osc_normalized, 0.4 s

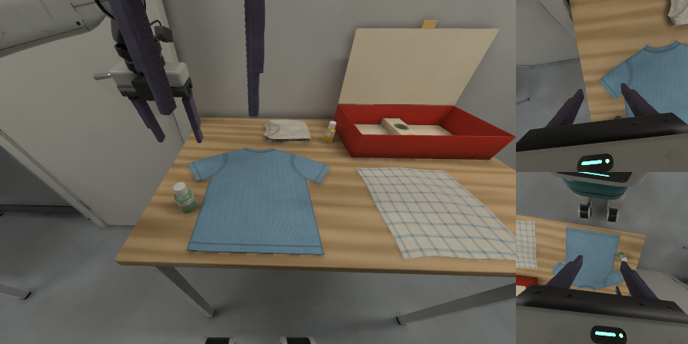R 355 56 1091, 0 0 -100, 3 100 0, 91. L 544 203 930, 15 0 -99, -3 -100 0, 91. Base. Head 0 43. Camera 153 0 1167, 73 0 -68, 0 -100 0

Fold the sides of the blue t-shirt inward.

[-0.048, 0.138, -0.372, -0.009, 0.000, 0.003, -0.16, 0.017, -0.007, -0.118, 0.004, 0.066, 0.000, -0.17, 0.000, 0.000, 0.000, 0.000, 0.000]
